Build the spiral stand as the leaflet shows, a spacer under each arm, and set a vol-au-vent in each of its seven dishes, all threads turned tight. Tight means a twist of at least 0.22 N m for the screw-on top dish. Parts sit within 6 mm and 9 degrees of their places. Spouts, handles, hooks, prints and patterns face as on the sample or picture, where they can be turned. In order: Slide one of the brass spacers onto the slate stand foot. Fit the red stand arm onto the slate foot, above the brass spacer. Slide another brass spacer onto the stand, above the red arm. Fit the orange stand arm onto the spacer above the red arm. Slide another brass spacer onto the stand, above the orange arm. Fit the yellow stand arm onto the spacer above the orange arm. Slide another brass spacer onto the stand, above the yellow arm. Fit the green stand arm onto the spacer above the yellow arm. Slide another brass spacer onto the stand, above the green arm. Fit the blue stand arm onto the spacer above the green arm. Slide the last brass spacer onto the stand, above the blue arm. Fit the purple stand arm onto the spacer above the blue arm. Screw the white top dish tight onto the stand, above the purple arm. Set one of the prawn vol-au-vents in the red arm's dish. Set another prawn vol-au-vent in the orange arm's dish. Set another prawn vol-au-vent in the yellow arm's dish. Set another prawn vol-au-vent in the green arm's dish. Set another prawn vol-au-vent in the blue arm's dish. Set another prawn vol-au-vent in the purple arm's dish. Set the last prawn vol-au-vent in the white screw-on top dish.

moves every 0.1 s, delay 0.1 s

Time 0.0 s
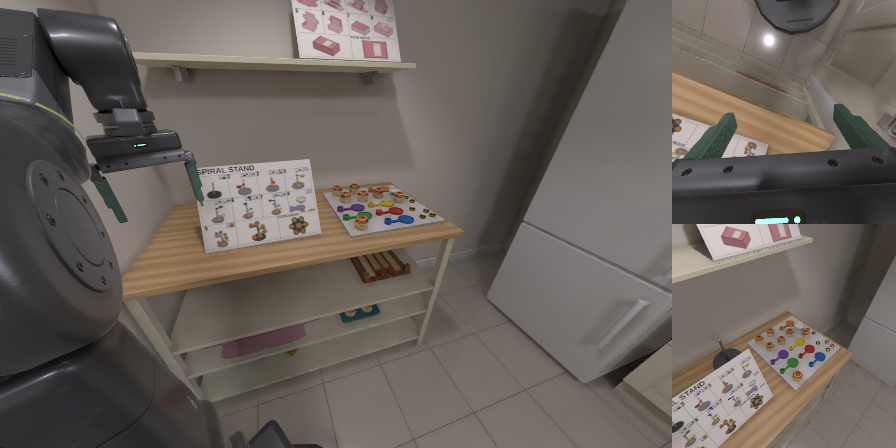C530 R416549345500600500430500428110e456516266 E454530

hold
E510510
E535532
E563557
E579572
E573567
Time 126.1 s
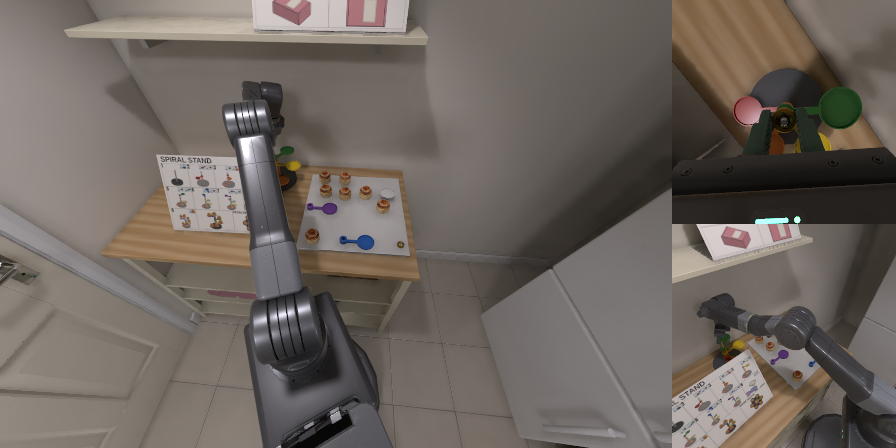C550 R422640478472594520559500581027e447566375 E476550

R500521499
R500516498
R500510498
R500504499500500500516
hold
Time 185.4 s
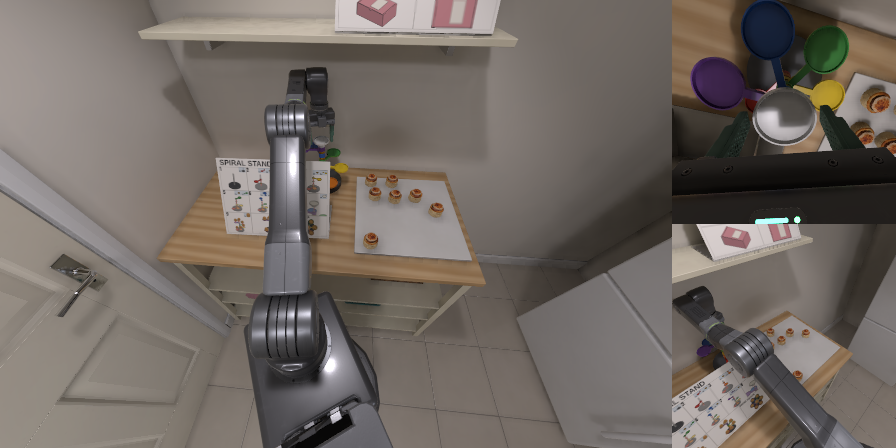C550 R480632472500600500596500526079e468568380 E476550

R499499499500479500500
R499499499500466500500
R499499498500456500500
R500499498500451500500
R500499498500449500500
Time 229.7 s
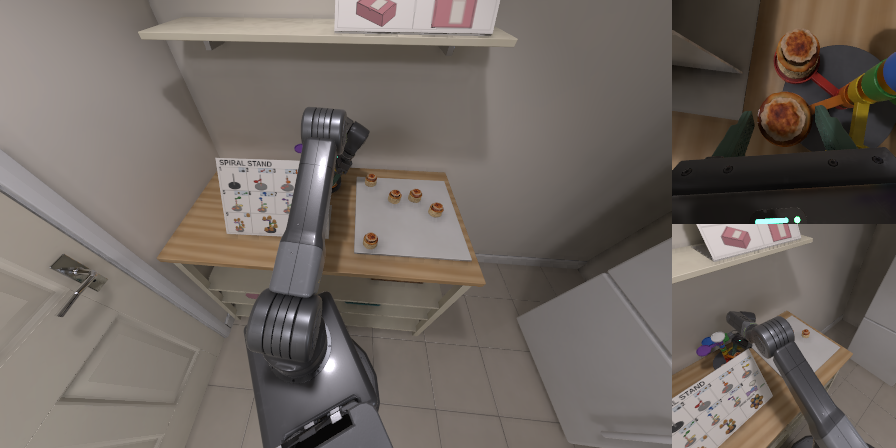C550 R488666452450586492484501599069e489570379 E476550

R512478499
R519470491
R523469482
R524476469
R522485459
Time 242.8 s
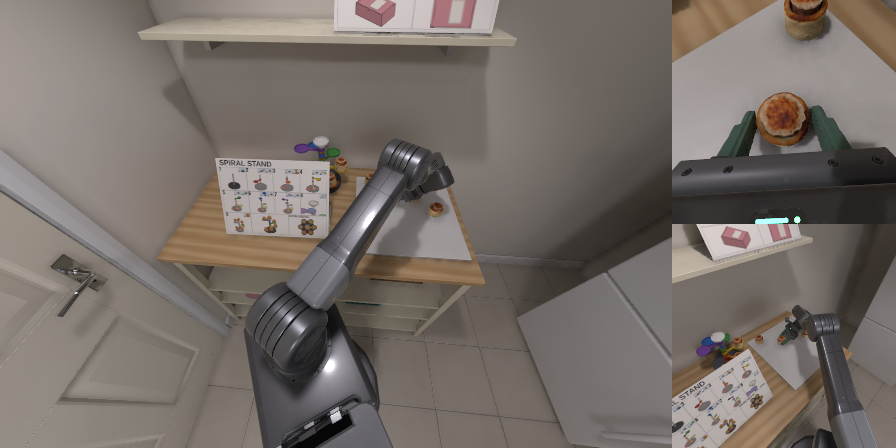C550 R561680439446574539559500581062e535583363 E476550

hold
R499499499500500500497
hold
R500499499500500500497
hold
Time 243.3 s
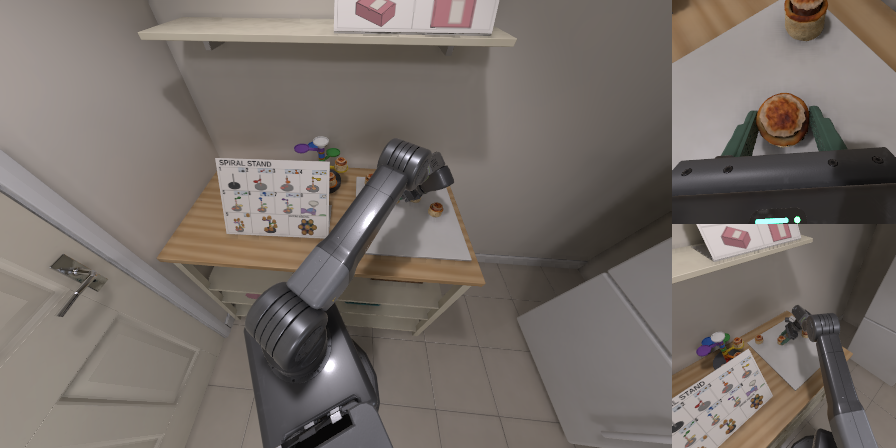C550 R561680439445574539559501581055e535583363 E476550

hold
hold
R498486499
R496472501
R488461509501501500500
R479459517500502500500
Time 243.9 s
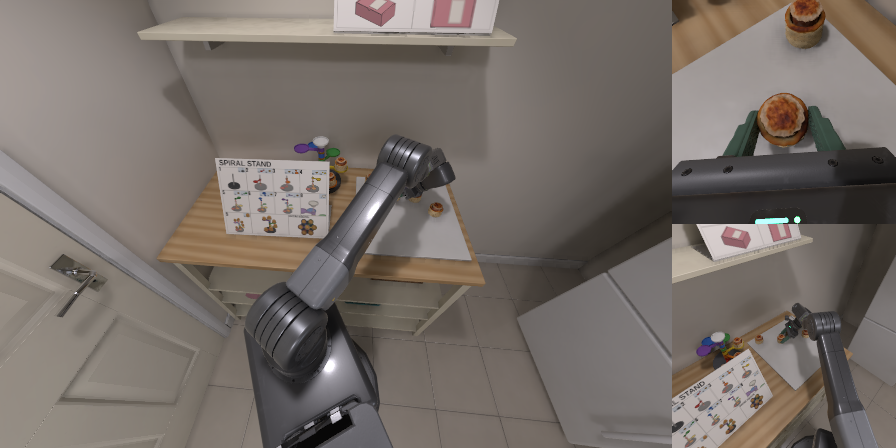C550 R560672440446574539559501581054e532576362 E476550

R472460523
R468463526500502500500
R467465527
R467465526501502500500
R467466526500502500500
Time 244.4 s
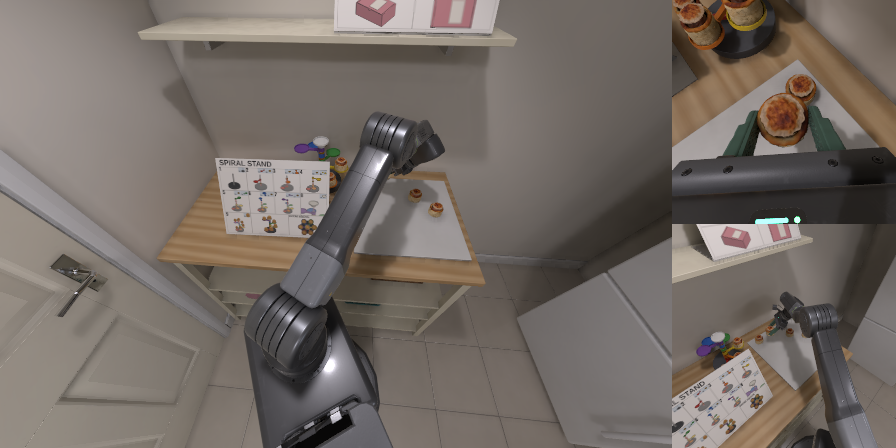C550 R544652454447574541562501579054e520565365 E476550

R466467527500502500500
R463473528500502500500
R460478528501503500500
R457487528
R455494527500502500500
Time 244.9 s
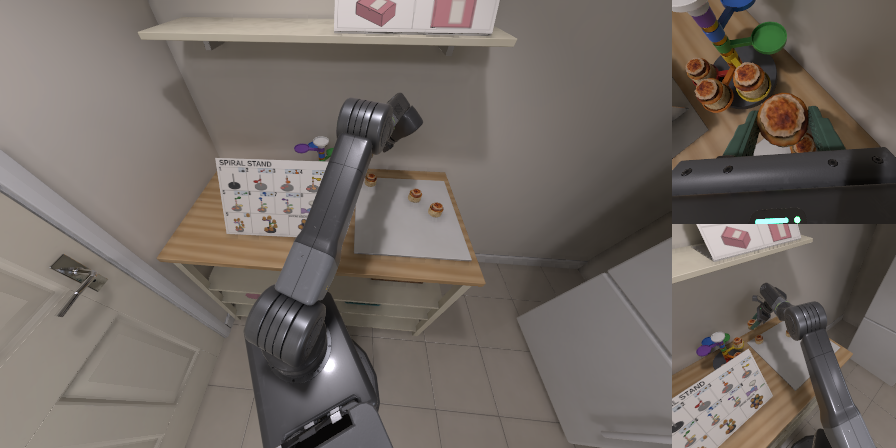C550 R523637470449574544565500576054e506561369 E476550

R454501527500502500500
R453505526501502500500
R455509526501502500500
R459513525500502500500
R470516519
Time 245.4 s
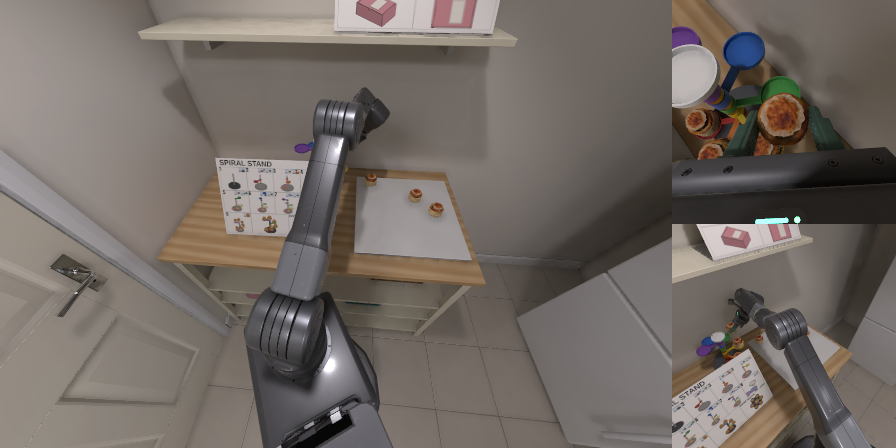C550 R499640486451574545568500574054e493568377 E476550

R481515513501501500500
R491507506
R497501500
hold
hold
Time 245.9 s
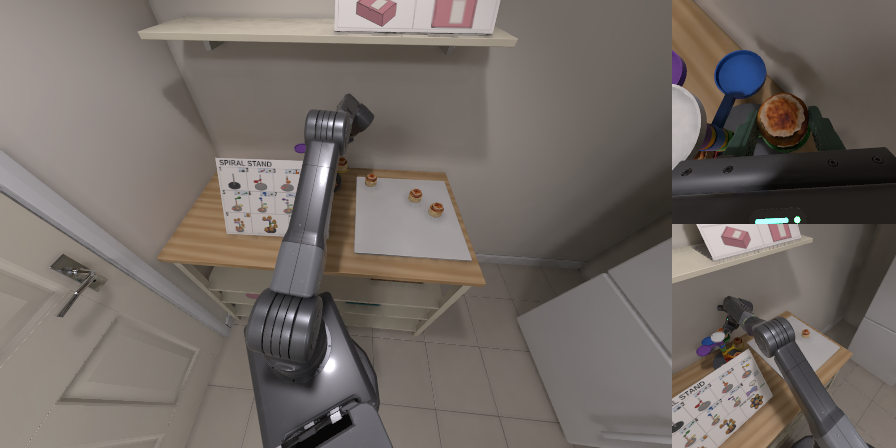C550 R491646491451574546569500573054e491572379 E476550

R500505499
R500510499
R500510499
R500507498500500500515
hold
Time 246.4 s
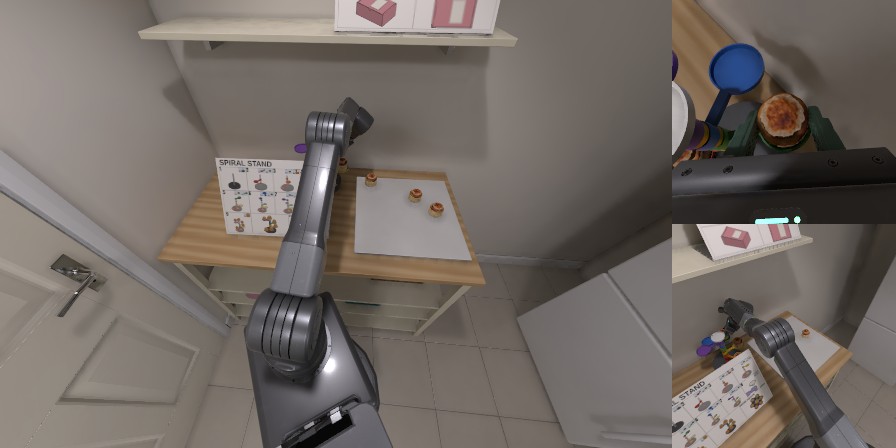C550 R492650491451574546569500573054e491574380 E476550

hold
hold
hold
hold
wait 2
R505490493
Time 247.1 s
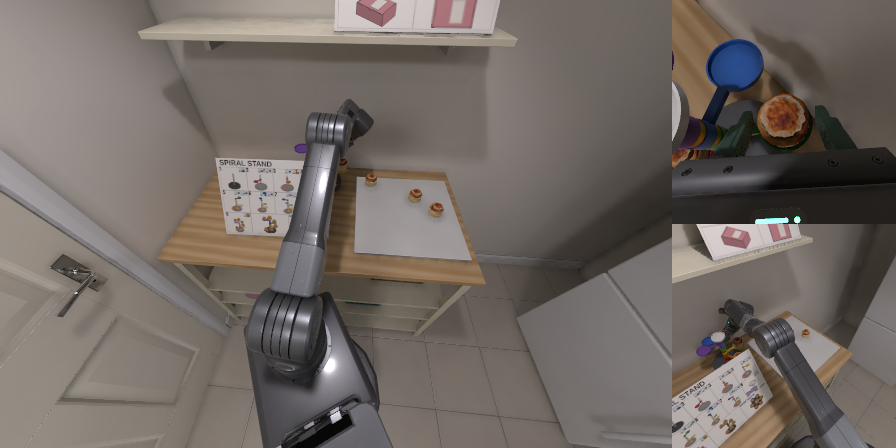C550 R492650491451574546569500573069e491574380 E476550

R513482486500501500500
R525478479499502499500
R534482475498503498500
R541492474497504497500
R544503475496505496500
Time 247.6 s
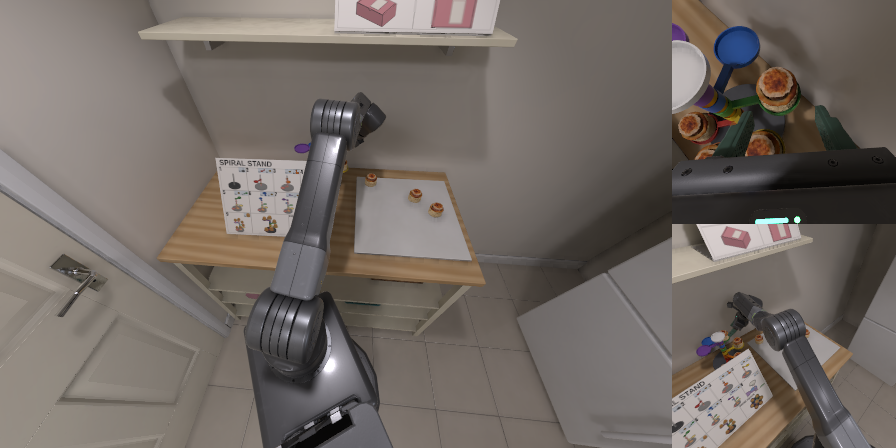C550 R507643480455577546572500569069e497563373 E476550

R545509476496506496500
R546510476496506496500
R545510475496506497500
R545510475496506497500
R546509476495506496500
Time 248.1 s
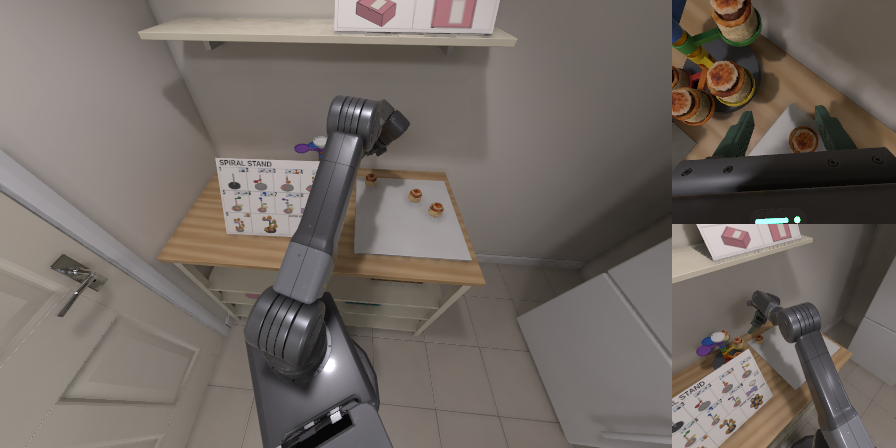C550 R532648467466583545580500561069e507561368 E476550

R546509476495506496500
R545510476496506497500
R545511476496506497500
R545510476495506497500
R545509476495506497500
